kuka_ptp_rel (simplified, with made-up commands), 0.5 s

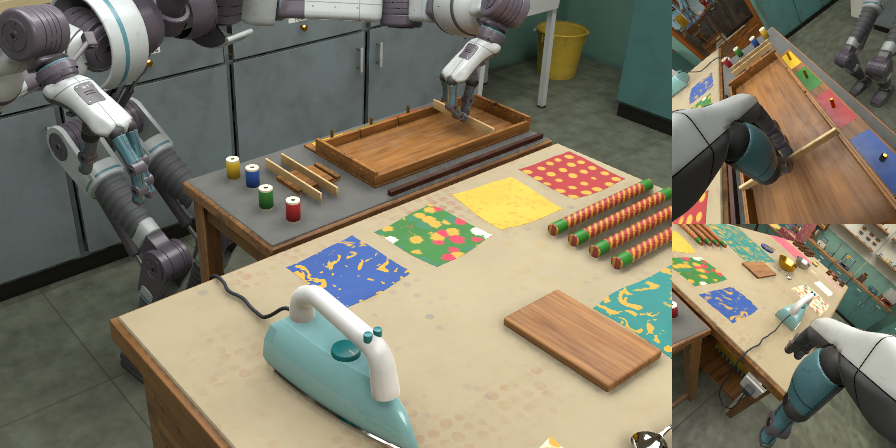R joints 29 82 39 112 83 -86 17, 603 -574 188, 0 0 -100, 100 0 0, 119, tips 21 -14 152, 30 130 154, 6 130 155. L joints 115 51 -65 84 110 -97 -71, 763 299 51, 3 13 -99, 29 95 13, 0, tips 21 -47 152, 29 -67 154, 6 -67 155. Torso joints 275. Base. Camera 1597 -1317 808, -51 69 -51, 80 60 0

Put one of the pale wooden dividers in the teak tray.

L: PTP_REL {A1 -0.48, A2 0.47, A3 0.25, A4 0.80, A5 -0.51, A6 1.08, A7 -0.41}
